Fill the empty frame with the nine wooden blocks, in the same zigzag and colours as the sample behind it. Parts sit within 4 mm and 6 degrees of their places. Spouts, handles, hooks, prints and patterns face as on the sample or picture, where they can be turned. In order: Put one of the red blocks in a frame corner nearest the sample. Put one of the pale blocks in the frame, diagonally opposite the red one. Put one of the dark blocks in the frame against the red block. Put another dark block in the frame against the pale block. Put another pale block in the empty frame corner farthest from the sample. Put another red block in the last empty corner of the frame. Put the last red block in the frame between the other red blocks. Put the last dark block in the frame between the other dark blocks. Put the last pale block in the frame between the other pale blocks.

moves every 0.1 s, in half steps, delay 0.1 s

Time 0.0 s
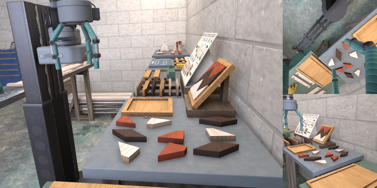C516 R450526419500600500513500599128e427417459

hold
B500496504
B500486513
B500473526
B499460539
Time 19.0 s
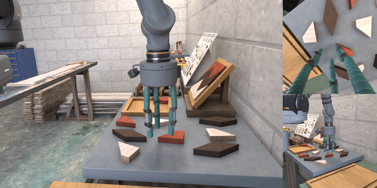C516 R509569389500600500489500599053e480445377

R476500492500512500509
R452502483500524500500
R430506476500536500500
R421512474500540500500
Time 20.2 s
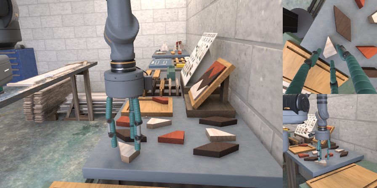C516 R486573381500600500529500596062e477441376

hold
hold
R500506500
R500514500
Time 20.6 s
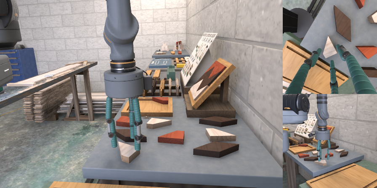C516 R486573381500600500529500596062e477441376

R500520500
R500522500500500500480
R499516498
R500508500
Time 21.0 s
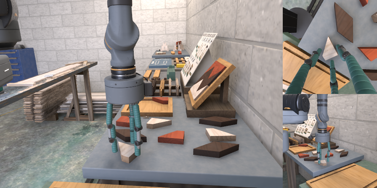C516 R486578381500600500529500596059e479445377

hold
hold
hold
hold
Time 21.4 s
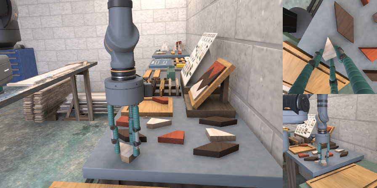C516 R486578381500600500529500596047e480446377

R500494500
R500484500
R500478500501498502500
R501474502501496502500
R502474504500496500500
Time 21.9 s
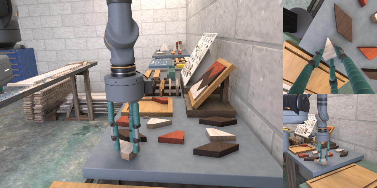C516 R486575381500600500529500596047e478443376

R500474509500490500500
R499476521500474500500
R499478534500460500500
R500484551500440500500e496486551
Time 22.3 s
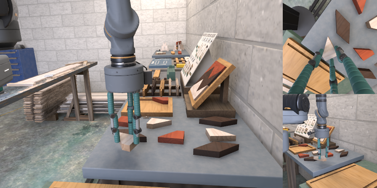C516 R486569383500600500518500598047e474438377

R501494566500422500500e505492578
R500500578500412500500
R498500579498408501500
R499500572500408500500
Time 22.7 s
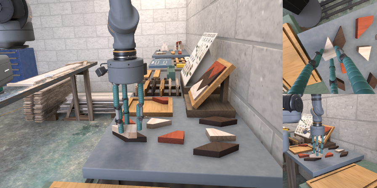C516 R486568397500600500465500594047e473437389

R502500572502410499500
R502500577502410499500
R500500578502410499500
R499500576502410499500
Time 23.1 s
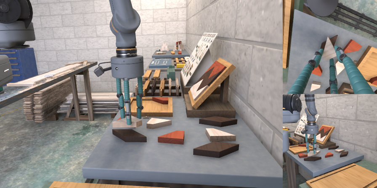C516 R486567413500600500413500549047e470439401

R500500573503410501500
R502500572503410501500
R501500575502408499500
R500500578501408497500
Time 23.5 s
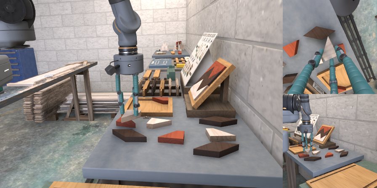C516 R486568429499600500402499483047e467442410

R501500575502410499500
R501500575502410499500
R501500575502410499500
R502500572501410497500
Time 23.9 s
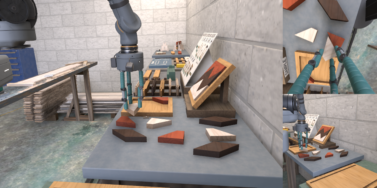C516 R486568446499600500435500424047e464447418

R501500571502414499500
R500506560500428500500
R502510546502442499500
R502508530502462499500
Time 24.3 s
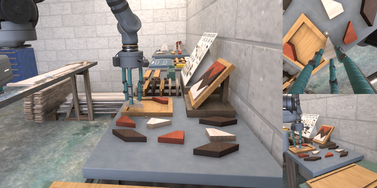C516 R486568461499600500493500400047e462453427

R500504518502478499500
R501502506
hold
R502500499500500500500
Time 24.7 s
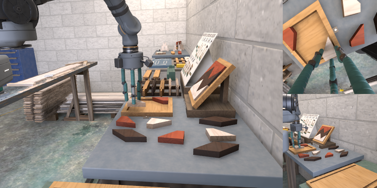C516 R486569466500600501513501401047e462456430

R500500500
hold
hold
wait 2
R498500501
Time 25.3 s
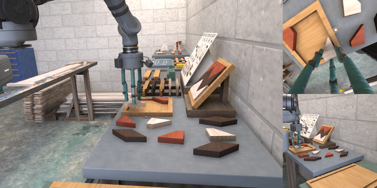C516 R486569466500600501513501401047e462456430

hold
hold
hold
R499504498498500501500
R498508496497500499500
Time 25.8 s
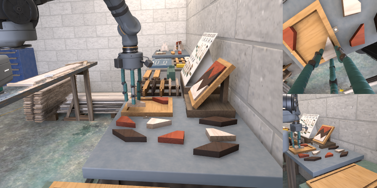C516 R486570466500600500513500401047e461456430

R499514498
R498516501
R500518500
R499516498
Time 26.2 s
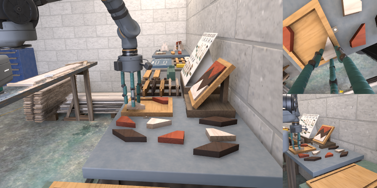C516 R486573465500600499513499401047e462458431

R498514496
R496510497
R496508497
hold
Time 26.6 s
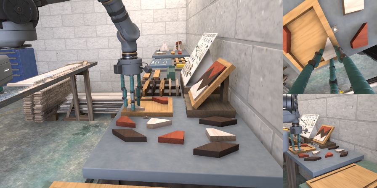C516 R485576465500600499513499401047e462460431

R499502498
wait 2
R499502498500500500510
R499502498500500500506
hold
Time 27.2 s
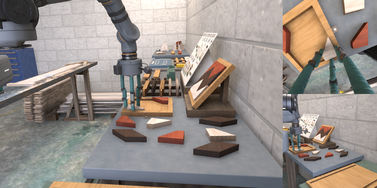C516 R485576465500600500513500401047e462460431

hold
hold
hold
R500492500
R502482499
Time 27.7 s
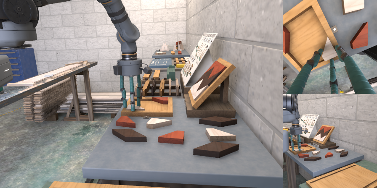C516 R485576465500600500513500401053e462460431

R507468492501494497500
R515458481501484493527
R530462465502470486500
R545472451502458481500
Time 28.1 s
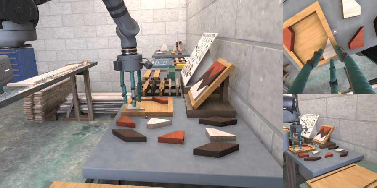C516 R487570463503600500519500402053e461454428

R557486443500450478500
R567496441498446472500
R572498442494442470500
R576498445492442470500
